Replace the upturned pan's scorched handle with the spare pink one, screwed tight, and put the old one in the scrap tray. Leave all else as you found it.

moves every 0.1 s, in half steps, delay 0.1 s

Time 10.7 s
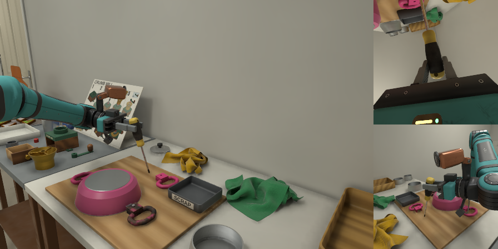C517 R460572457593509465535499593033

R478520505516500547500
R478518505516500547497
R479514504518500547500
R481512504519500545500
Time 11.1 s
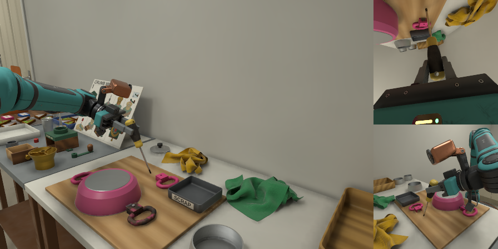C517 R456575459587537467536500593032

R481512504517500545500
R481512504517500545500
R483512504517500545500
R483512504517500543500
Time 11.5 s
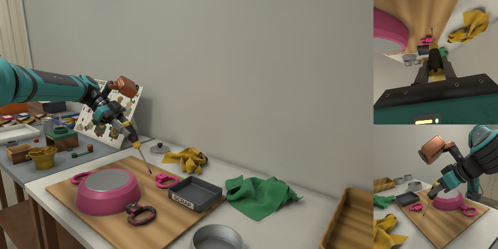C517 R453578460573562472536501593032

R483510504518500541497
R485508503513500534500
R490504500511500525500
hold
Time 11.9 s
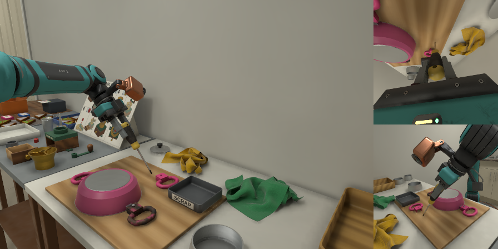C517 R450580461557579478536500593032

R496500499
R498498498502500502500
hold
hold
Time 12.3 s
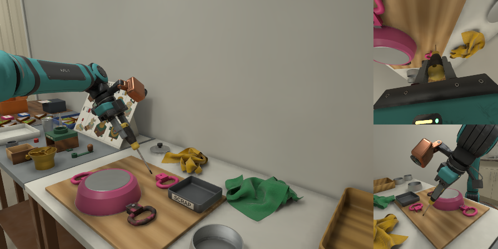C517 R450581461554582479536500593032

hold
hold
R509482496504502509490
R518462492507504516490
R536432487512508527490
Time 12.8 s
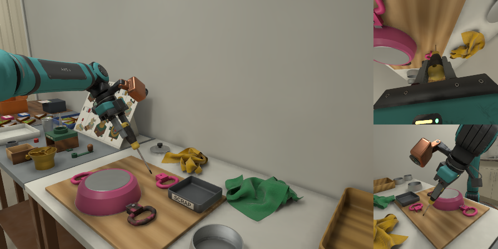C517 R450579461551583480536500593031

R543414481515512534500
R550406468519524537500
R549410453519538535500
R543420436520554529500
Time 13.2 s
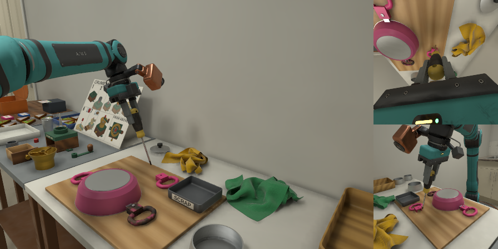C517 R458565458531594484546500589031

R536434420519564525500
R526454399517572518500
R517474385515578514500
R507486373514582509500
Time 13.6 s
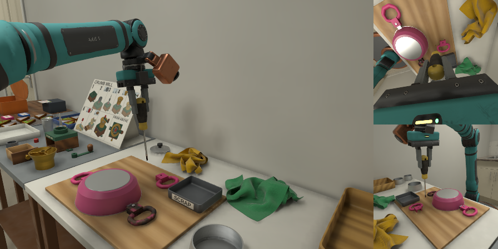C517 R464555443511599488577500564031

R504492368513584507500
R504494368513584505500
R506496370514582503500
R504502372512578501500
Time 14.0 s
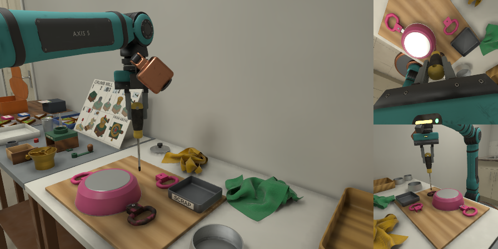C517 R466554420501600494599500517031

R502508380510572500500
R500518406506554499500
R500524436502534500500
R499520469500516500500
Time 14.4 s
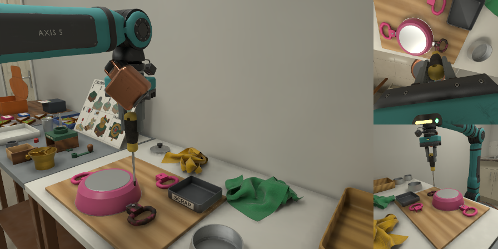C517 R466556401500600501597500476031

R499510487
hold
hold
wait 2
R496516499
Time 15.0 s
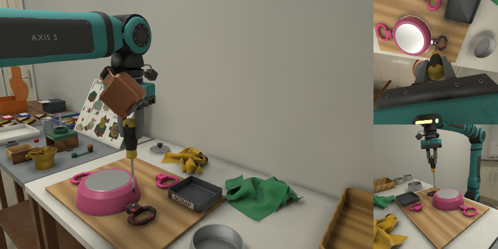C517 R466559398500600500596500471031

R494536501498500498500
R492548500
R494544501
R496532499
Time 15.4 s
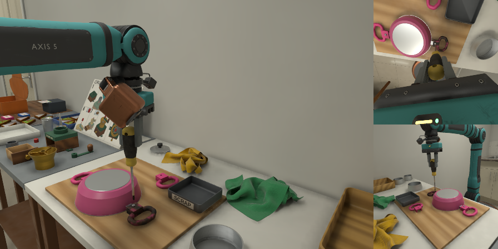C517 R465565399501600500596499471031

R498522498
R498512498
hold
hold
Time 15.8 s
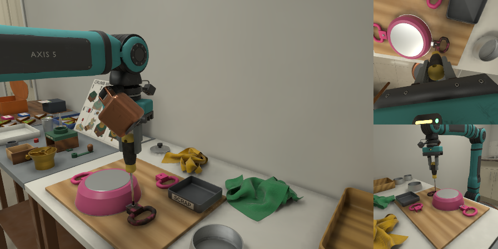C517 R465569399501600500596499471031

hold
R500504498498456502500
R500504498500412500500
R500504498500378500500
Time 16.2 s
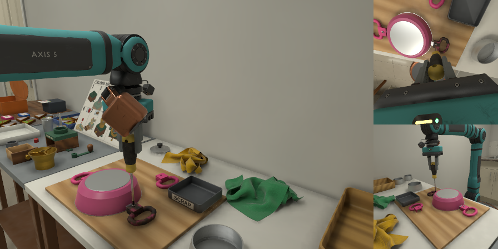C517 R465569399500600500599500485031

R500504498500372500500
R500504498500370500500
R500504498500370500500
R498504498500368498500
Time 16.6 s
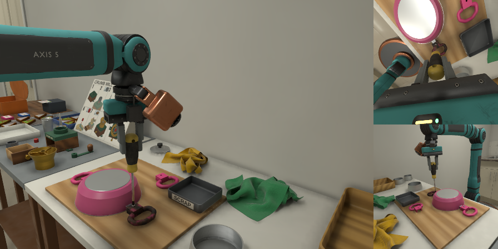C517 R465569399500600500581500559031

R498504500500370498500
R498502500500370498500
R500502500500370500500
R500502500500368500500
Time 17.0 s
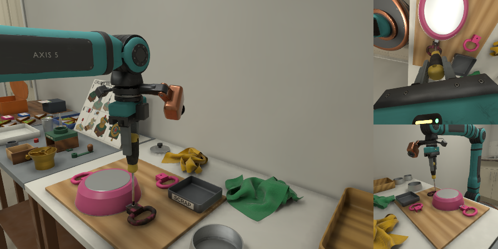C517 R465569399500600500514500599031

R500502500500370500500
R498502500502370500500
R498502500502370500500
R498502500502370500500
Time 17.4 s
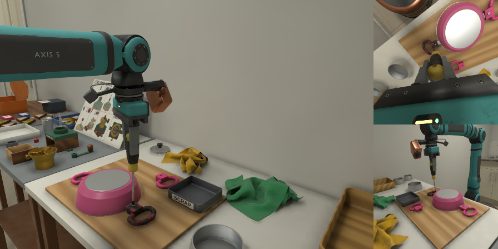C517 R465569399500600500438500578031

R498502500502370500500
R498502500502370500500
R498502500502370500500
R498502500502370500500
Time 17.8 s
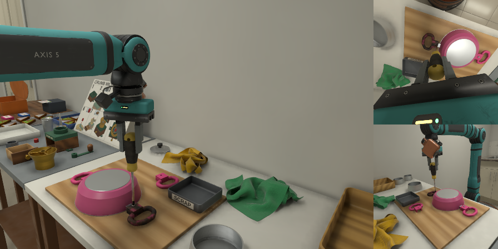C517 R465569399500600500400500510031

R498502500500368500500
R498502498500368502500
R498502498500370502500
R498502498502370502500
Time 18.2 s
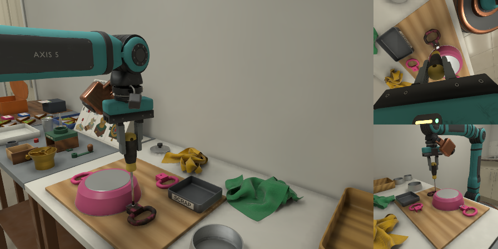C517 R465569399500600500424500435031

R497502497500370500500
R497502497500370500500
R497502497500370500500
R498502498500370502500
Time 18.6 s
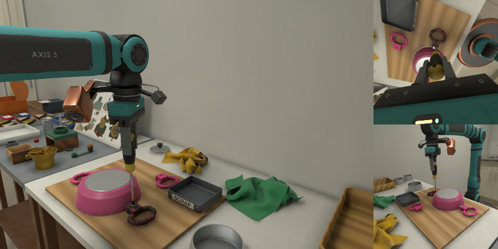C517 R465569399501600500494500400031

R498500498500378502500
R498496498500422502500
R498490498500478500500
R498488498500546500500
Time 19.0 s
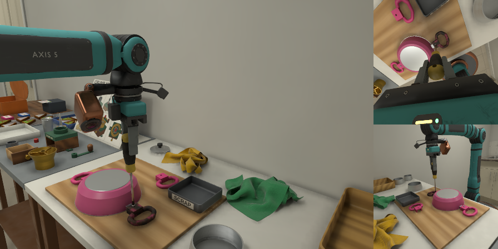C517 R465569399500600500554500416031

R498490500500594500500
R498494500500622502500
R498498500500628502500
R500496500500630500500
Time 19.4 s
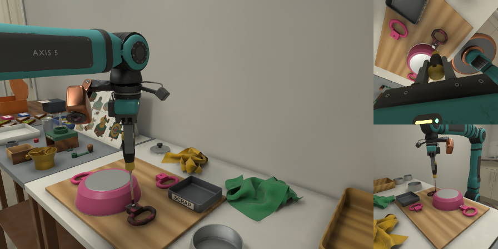C517 R465568399500600499501499400031

R500498500500632500500
R500496500500632498500
R500498498502632500500
R500496498502632498500
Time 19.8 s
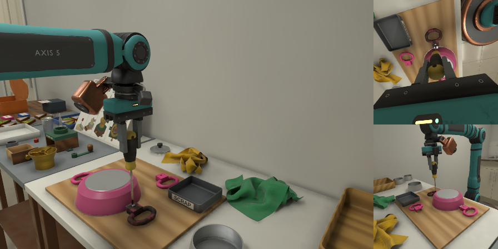C517 R465568399499600499428499431031

R500498498502632500500
R500496498500632500500
R500498498500630500500
R500496498500632498500
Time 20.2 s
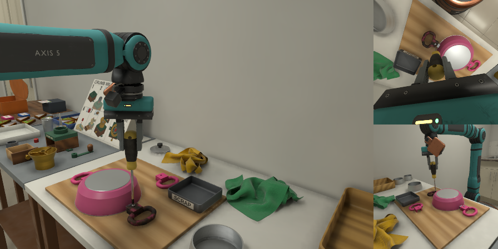C517 R465568399499600500400499506031

R500498498500632498500
R499496496500632500500
R499498496500630500500
R499498496498632500500
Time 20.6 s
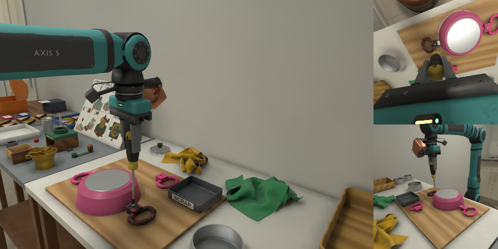C517 R466568399499600501436499577031

R499498496498632500500
R498498498498632500500
R498496498500630500500
R498496498500632500500
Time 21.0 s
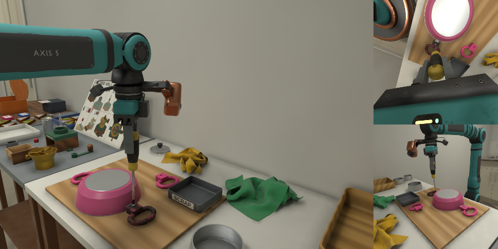C517 R466568399500600500512500599031

R499496496500632500500
R497498495498632500500
R497498497498624500500
R497504497498586500500
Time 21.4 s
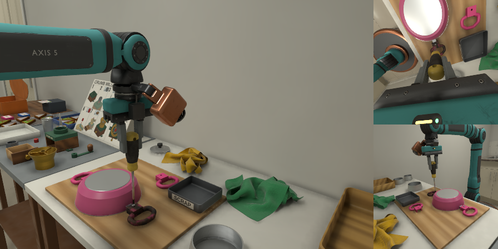C517 R465568399500600500581500559031

R498510498500542500500
hold
R500504498
hold
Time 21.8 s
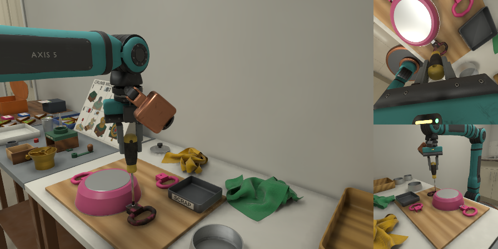C517 R465569398500600501594500534031

hold
R500502498500454500500
R500502498500408500500
R500502500500372500500
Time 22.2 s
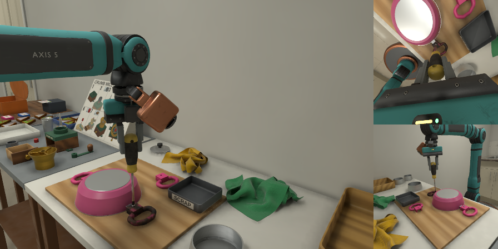C517 R465569399500600500588500547031

R500502500500366498500
R498502500500364498500
R498502500502364500500
R500502500500364500500
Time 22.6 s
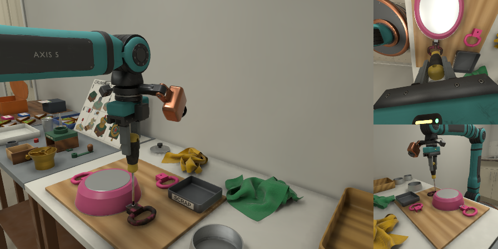C517 R465569399500600500527500596031

R500502500500364500500
R498502500502364500500
R498502500502364500500
R498502500502364500500
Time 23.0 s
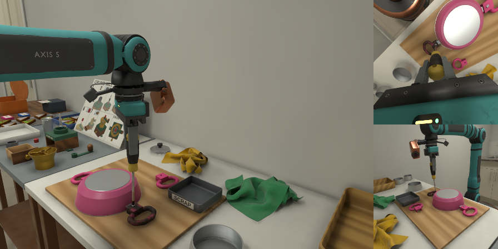C517 R465569399500600500446500584031

R498502500502364500500
R498502500502364500500
R498502500502364502500
R498502500502364502500
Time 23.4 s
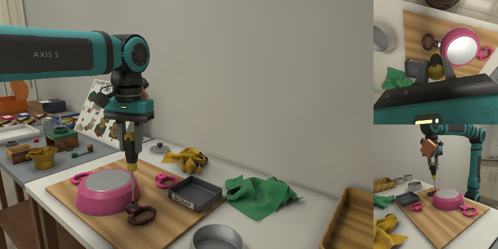C517 R465569399500600500401500517031

R498502500502364502500
R497502497502364500500
R497502497500364500500
R497502497500364502500
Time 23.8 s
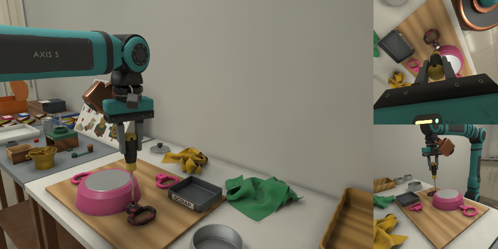C517 R465569399500600500421500439031

R498502498500366502500
R498502498500366502500
R498502498500364502500
R498502498500364500500
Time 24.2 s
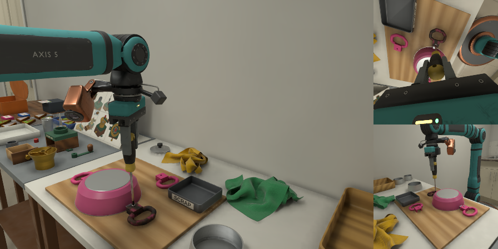C517 R465569399500600500491500400031

R498500498500372500500
R498496498500418500500
R498490498500476500500
R498488500500544500500
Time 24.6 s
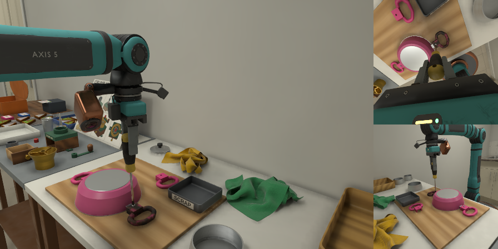C517 R465569399500600500554500416031

R498490500500594500500
R498494500500622500500
R498498500500630500500
R500498500500630500500
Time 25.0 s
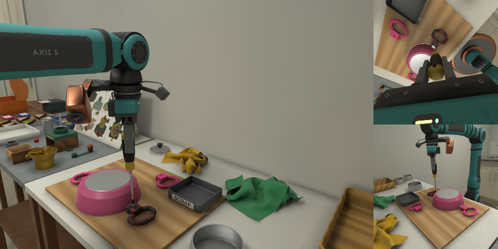C517 R465567399500600499501499400031

R500498500502630500500
R500496498502632500500
R500496498502632500500
R500496498500632500500
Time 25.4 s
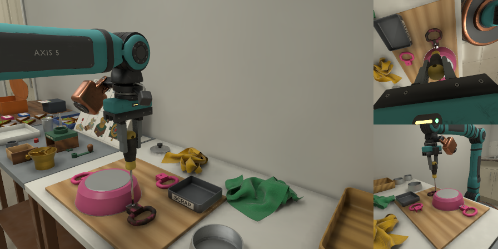C517 R465567399499600500428499430031

R500498498500632500500
R500498498500632500500
R500496498500632498500
R500496498500632498500
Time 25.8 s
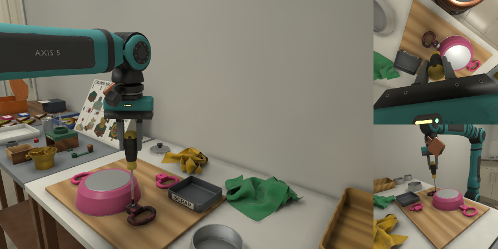C517 R465567399499600500400499505031

R500496498500632498500
R499498496500630500500
R499498496500630500500
R499498496500632500500
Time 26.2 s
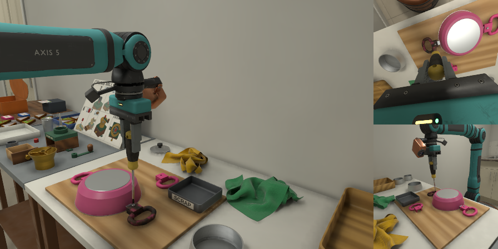C517 R465567399499600500436499576031

R498496498498632500500
R499496496498632500500
R498498498498632500500
R499498496500632498500
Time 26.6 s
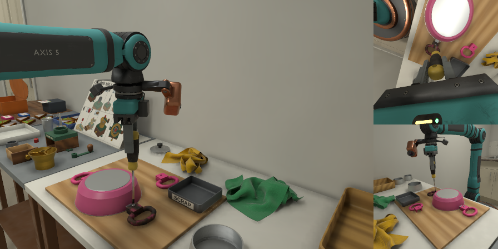C517 R466567399500600500512500599031

R498498498500632500500
R497496497500632500500
R497498497498624500500
R497504497498586500500
